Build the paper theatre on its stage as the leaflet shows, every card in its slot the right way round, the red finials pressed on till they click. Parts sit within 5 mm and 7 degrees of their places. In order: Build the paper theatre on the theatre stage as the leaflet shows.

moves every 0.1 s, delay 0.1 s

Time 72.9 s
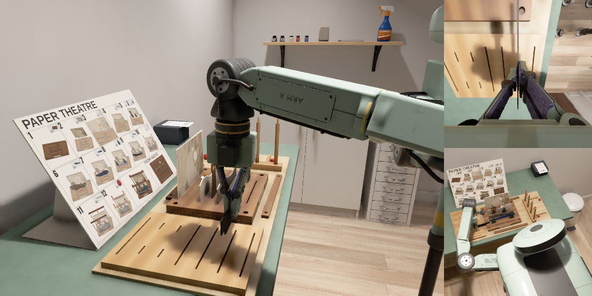C518 R506577403499600499596500473002e575529349

R515488552
R516489553
R516491553
R515500549
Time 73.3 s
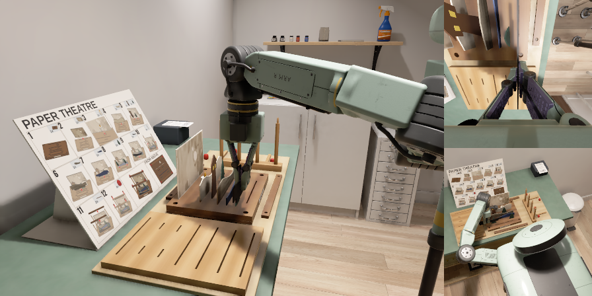C518 R512572425500600499596500473002e566523356

R513512545
R511523536
R509529528
R505526517
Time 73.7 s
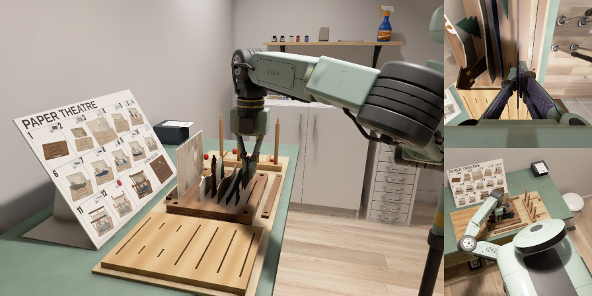C518 R517578442500600499596500473002e557523363

R502519509
R501509504
R501503501
hold
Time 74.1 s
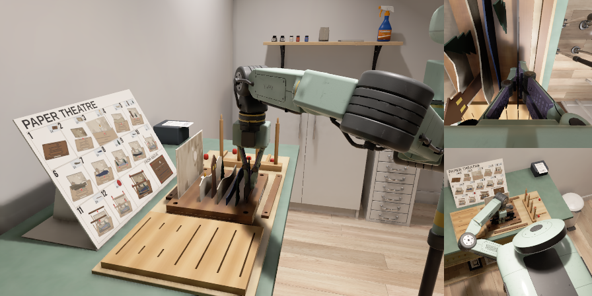C518 R518585446500600500596500473002e555524364

hold
R500502500501500500500
R500505500502500500500
R500508499
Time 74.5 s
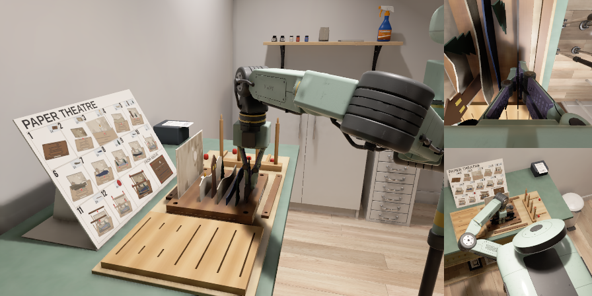C518 R518585446500600501596500473002e556525363

R500509499
R500508500
R500508500
R500505500
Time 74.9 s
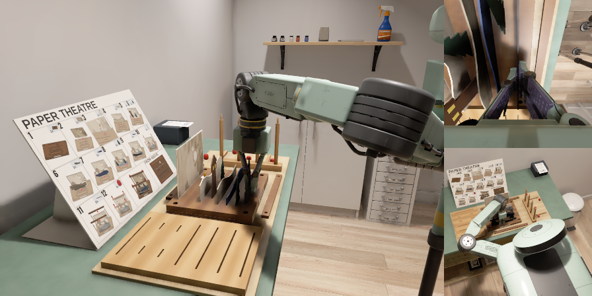C518 R518589446500600502596501473002e555527363

R500502500
hold
hold
R500500500500500500518
hold
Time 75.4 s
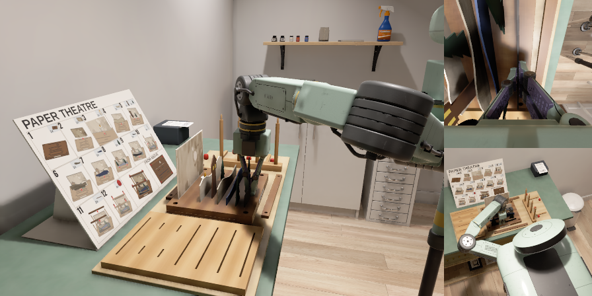C518 R518590446500600502596501473003e555527363

hold
hold
hold
hold
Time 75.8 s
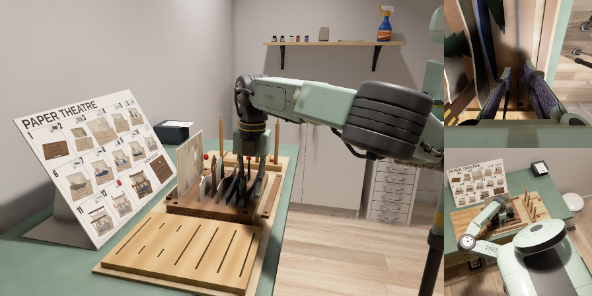C518 R518590446500600502596501473024e555527363

R500495500
R500487501
R498477507
R495470518e485498515
